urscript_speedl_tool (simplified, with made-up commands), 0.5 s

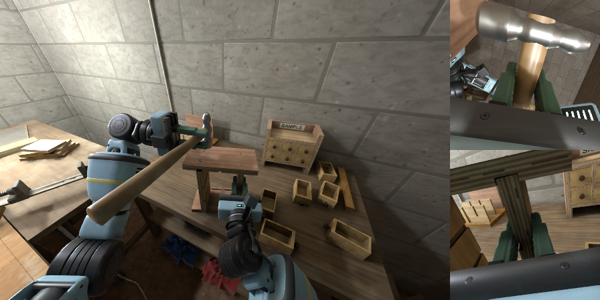R 46 355 341, 7 -2 100, 100 1 -7, 18. L -55 191 324, 98 3 -20, 4 -100 4, 24. Base. Head -4 35. Camera 1330, 0 57 82, 100 0 0

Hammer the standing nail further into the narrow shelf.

right: speedl(in_tool([0.000, 0.000, 0.000, 0.00, 0.00, 0.00]), a=5)
right: rq_move(255)
left: speedl(in_tool([-0.003, 0.035, -0.001, 0.00, 0.00, 0.01]), a=5)
left: rq_move(255)
set_base([0.000, 0.000, 0.000])
set_head([0.00, 0.00])
